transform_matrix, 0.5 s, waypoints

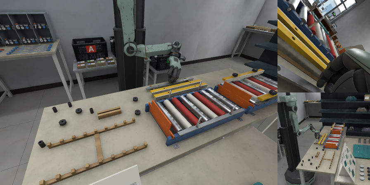R 242 312 36, 30 -31 -90, 95 6 29, 26, tips 19 34 148, 31 79 150, 9 78 149, -13 48 79. Base. Camera 1017 83 487, -81 0 -59, -1 100 2
matrix: 0.033 0.954 0.298 0.242 0.949 0.063 -0.308 0.312 -0.312 0.293 -0.904 0.036; gripper: 0.026; thumb: 0.019 0.034 0.148; index: 0.031 0.079 0.150; middle: 0.009 0.078 0.149; ring: -0.013 0.048 0.079
base: 0.000 0.000 0.000

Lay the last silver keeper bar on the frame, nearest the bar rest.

matrix: -0.195 0.958 0.209 0.250 0.966 0.225 -0.128 0.315 -0.169 0.177 -0.969 0.047; index: 0.031 0.078 0.150
